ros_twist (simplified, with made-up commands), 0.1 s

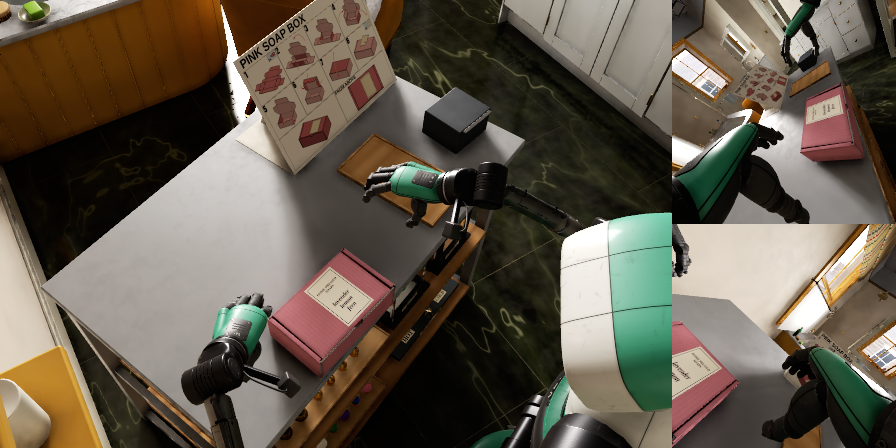R 550 -180 932, 36 4 -93, 92 18 36, 79, tips 15 -1 124, 21 94 125, 4 94 125, -13 94 121, -27 95 107. L 579 175 916, 16 -15 -98, -40 89 -20, 96, tips 15 13 123, 21 -106 124, 4 -106 125, -12 -106 121, -28 -104 102. Base. Camera 172 475 1904, 36 -47 -81, -80 -60 -1

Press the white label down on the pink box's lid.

right_twist: {linear: {x: 0.001, y: -0.055, z: 0.031}, angular: {x: 0.05, y: -0.02, z: 0.11}}
right_gripper: {position: 0.080}
right_thumb: {thumb_x: 0.000, thumb_y: 0.000, thumb_z: 0.000}
right_index: {index_x: 0.000, index_y: 0.000, index_z: 0.000}
right_middle: {middle_x: 0.000, middle_y: 0.000, middle_z: 0.000}
right_ring: {ring_x: 0.000, ring_y: 0.000, ring_z: 0.000}
right_little: {little_x: 0.000, little_y: 0.000, little_z: 0.000}
left_twist: {linear: {x: -0.010, y: 0.043, z: 0.030}, angular: {x: 0.02, y: 0.00, z: 0.13}}
left_gripper: {position: 0.096}
left_thumb: {thumb_x: 0.000, thumb_y: 0.000, thumb_z: 0.000}
left_index: {index_x: 0.000, index_y: 0.000, index_z: 0.000}
left_middle: {middle_x: 0.000, middle_y: 0.000, middle_z: 0.000}
left_ring: {ring_x: 0.000, ring_y: 0.000, ring_z: 0.000}
left_little: {little_x: 0.000, little_y: 0.000, little_z: 0.000}
cmd_vel: {linear: {x: 0.000, y: 0.000}, angular: {z: 0.00}}
